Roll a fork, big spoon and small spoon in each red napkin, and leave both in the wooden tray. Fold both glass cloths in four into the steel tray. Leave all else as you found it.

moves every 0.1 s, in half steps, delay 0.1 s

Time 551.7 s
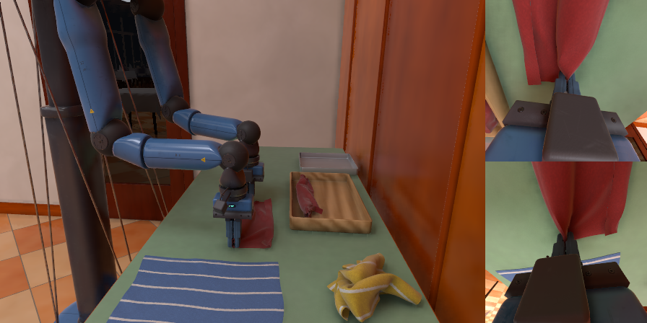C516 R495611451500600500599500487006e418544470 L505611516500600500401500513006e442541564

hold
hold
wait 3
R499492502 L498492499
R499482502 L498482499
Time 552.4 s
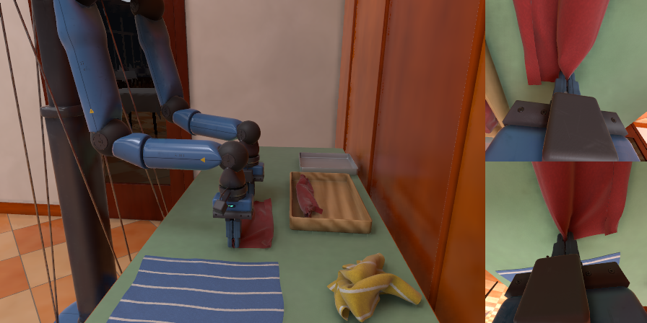C516 R495611451500600500599500487006e417544470 L505611517500600500401500513006e441541564

R499474502499500497500 L498472499
R499468502 L498466499501500498500
R499464502501500498500 L496464499
R500462500501500498500 L496462499499500497500
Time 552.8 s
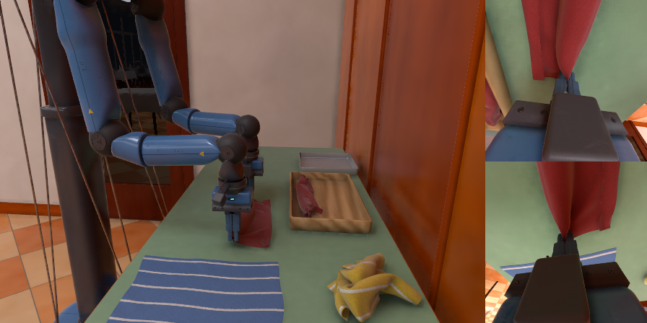C516 R494606451501600500599499487005e416544470 L505605516501600500401501513006e440541564

R500462500499500497500 L496462499499500497500
R500462500499500496500 L496462501499500496500
R497462501499500496500 L493460502499500496500
R491460501499500496500 L489458502499500496500
